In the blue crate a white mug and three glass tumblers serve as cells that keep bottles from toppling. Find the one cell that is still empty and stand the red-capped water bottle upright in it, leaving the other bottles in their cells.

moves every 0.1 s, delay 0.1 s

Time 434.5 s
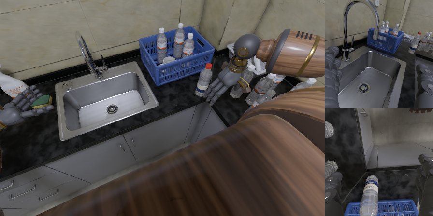C557 R569633360500600500409500458126t500425645i523574647m500574647r477574647e634557306 L375631347566507575575489435126t500576645i523426647m500426647r477426647e393614241

hold
R500497500e500497500 L500497500
R500491500e500491500 L500491500e500491500
R500483500e500481501 L500483499e500484500
R500476499e500470503 L500476499e500480499
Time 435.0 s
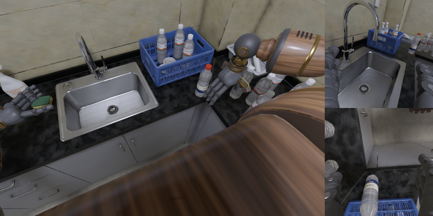C557 R569632360500600500409500458126t500425645i523574647m500574647r477574647e634558306 L375630347566507575575488435126t500576645i523426647m500426647r477426647e393615240

R500474499e499467503 L500474499e500479499
R501475499e499471502 L500475499e500479499
R501478500e500477500 L500478500e500479500
R500479500e500480500 L501479500e500479501
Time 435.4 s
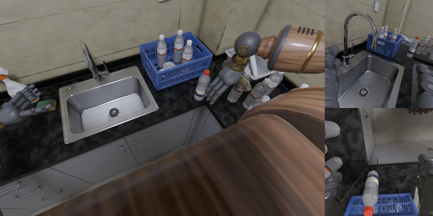C557 R569631360500600500409500458126t500425645i523574647m500574647r477574647e634554307 L375629347566507575575489435126t500576645i523426647m500426647r477426647e393615240

R500482499e501486498 L501482500e501479501
R501489499e501498496 L500489500e501482502
L500496500
R500499500
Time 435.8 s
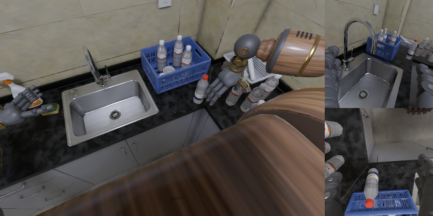C557 R569633360500600500409500458126t500425645i523574647m500574647r477574647e634557306 L375631347566507575575489435126t500576645i523426647m500426647r477426647e393615241

hold
hold
hold
hold
R499500500500502501500
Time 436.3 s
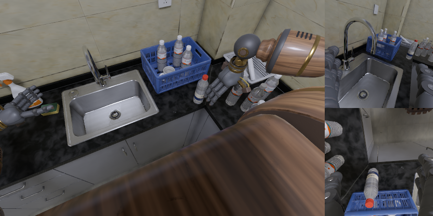C557 R569633360500600500409500458126t500425645i523574647m500574647r477574647e634557306 L375631347566507575575488435126t500576645i523426647m500426647r477426647e393614240

R497502501499507503500
R495504503498512506500
R493505504497516508500
R491505506497521510500
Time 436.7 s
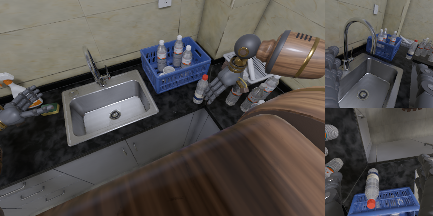C557 R568634360495600499406495467126t500425645i523574647m500574647r477574647e634559305 L375631347566507575575488435126t500576645i523426647m500426647r477426647e393614241

R489506508496526512500
R489506511494530513500
R488505514492533515500
R489504517491536516500
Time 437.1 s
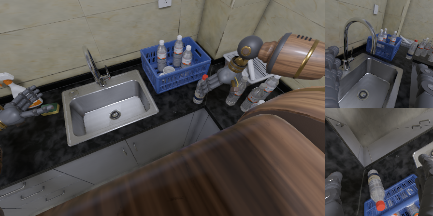C557 R563636364477597497403477505126t500425645i523574647m500574647r477574647e634562305 L375631348566507575575488435126t500576645i523426647m500426647r477426647e393614241

R491504520490538517500
R493503523488540518500
R496501526487541518500
R500500528486541518500
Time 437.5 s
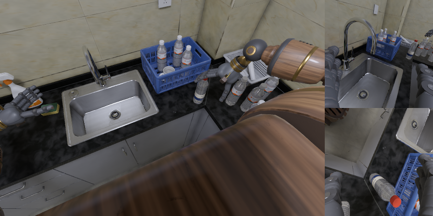C557 R558638373453588502431461561126t500425645i523574647m500574647r477574647e634567303 L375631347566507575575488435126t500576645i523426647m500426647r477426647e393614240

R504500530486540518500
R507501530486538518500
R510501528486535518500
R513501526487532517500
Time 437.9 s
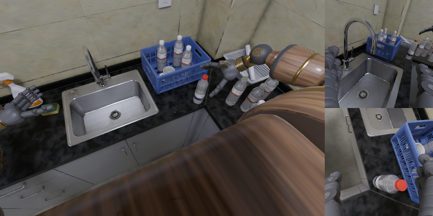C557 R559638386436575518490468594126t500425645i523574647m500574647r477574647e633572301 L375631347566507575575488435126t500576645i523426647m500426647r477426647e393614241

R514501523489529515500
R514501520490525513500
R513501516492520511500
R511501512494515508500
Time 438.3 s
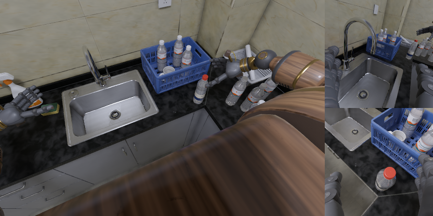C557 R565638397432564535538490592126t500425645i523574647m500574647r477574647e633575300 L375631347566507575575488435126t500576645i523426647m500426647r477426647e393614241

R508501508496510505500
R504500504498505503500
hold
hold
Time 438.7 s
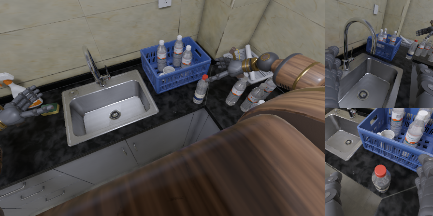C557 R569639401432560542553501585126t500425645i523574647m500574647r477574647e633576299 L375631347566507575575488435126t500576645i523426647m500426647r477426647e393614241

hold
hold
R499509501t500506500i500494500m500494500r500494500
R497519503500500499500t500512500i500488500m500488500r500488500
R495529505499500498500t500511500i500489500m500489500r500489500
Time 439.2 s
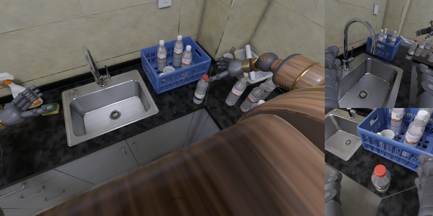C557 R568640401432561542553500585126t500426645i523572647m500572647r477572647e632579299 L375631348566507575575488435126t500576645i523426647m500426647r477426647e393614241

R494536506499500497500t500509499i500490499m500490499r500490499
R493540506499500498500t500507499i500489499m500489499r500489499
R493539505t500506500i500496500m500496500r500496500
R494535503t500506500i500495500m500495500r500495500
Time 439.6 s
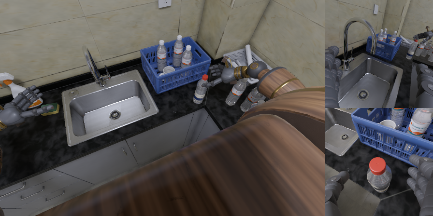C557 R566655404434563541552500585100t500439645i523557647m500557647r477557647e621599298 L375631347566507575575488435126t500576645i523426647m500426647r477426647e393614240

R496529502t500502500
R498522501t500509501i500491500m500491500r500491500
R500516500t500503499i500499500m500499500r500499500
R501508499t500502500i500499500m500499500r500499500
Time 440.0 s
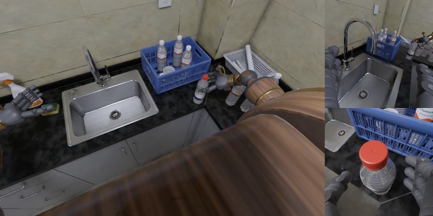C557 R564668405434563541552500585090t500444646i523551647m500551647r477551647e612609299 L375631347566507575575488435126t500576645i523426647m500426647r477426647e393614240

R500502500t500500499i500503500m500503500r500503500
hold
hold
hold
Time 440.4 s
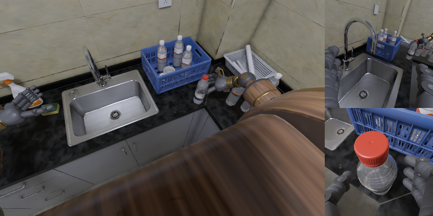C557 R564671405434563541552500585087t500446645i523551647m500551647r477551647e610610299 L375631347566507575575488435126t500576645i523426647m500426647r477426647e393614240

hold
R503499499
R504499498
hold
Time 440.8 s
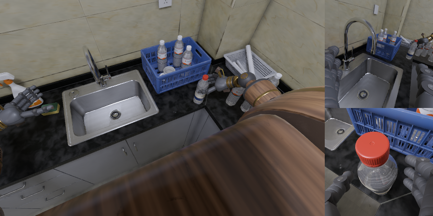C557 R564671405434563541553500585088t500446645i523552647m500552647r477552647e611610299 L375631348566507575575488435126t500576645i523426647m500426647r477426647e393614241

R501499499
hold
hold
R499501500t500505500i500497500m500497500r500497500 L499499499
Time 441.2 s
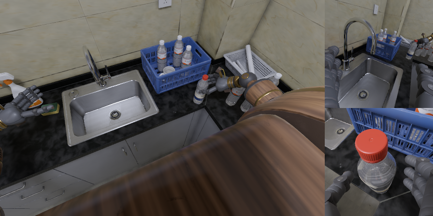C557 R565670404434563541553500585088t500446645i523552647m500552647r477552647e611609299 L375631348566507575575488435126t500576645i523426647m500426647r477426647e393614241

R499502500t500513500i500488500m500488500r500488500
Ri500488500m500488500r500488500
R501500499i500488500m500488500r500488500 L501500500
Rt500505500i500488500m500488500r500488500
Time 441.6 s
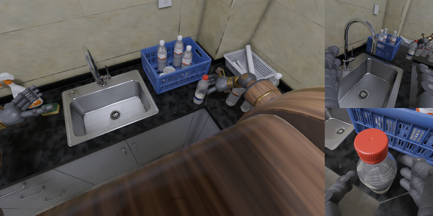C557 R565671404434563541553500585070t500455645i523543647m500543647r477543647e611610298 L375631347566507575575488435126t500576645i523426647m500426647r477426647e393614240

R501499498t500504500i500488500m500488500r500488500
R499499500t500507500i500495500m500495500r500495500 L500499499
R498500502t500499500i500502500m500500499r500495500 L499500500
R498500502t500508499i500497499m500497499r500498499 L498501501
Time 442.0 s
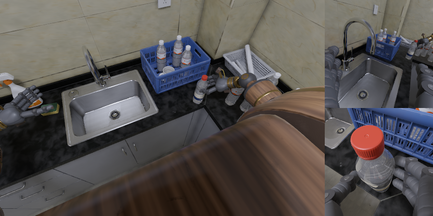C557 R565671404434563541553500585056t500459645i523533647m500533647r477531647e610610299 L375631348566507575575489435126t500576645i523426647m500426647r477426647e393614241

Rt500516497i500490498m500491498r500494498
Rt500523495i500486497m500487498r500491498
Rt500521496
Rt500521495i500484497m500484497r500492499
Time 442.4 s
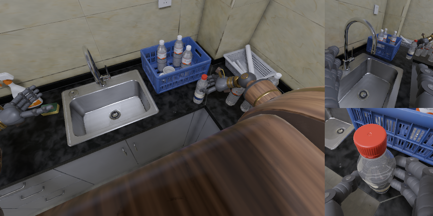C557 R565671404434563541552500585053t500463644i523534646m500533646r477526645e611610299 L375631347566507575575488435126t500576645i523426647m500426647r477426647e393614241

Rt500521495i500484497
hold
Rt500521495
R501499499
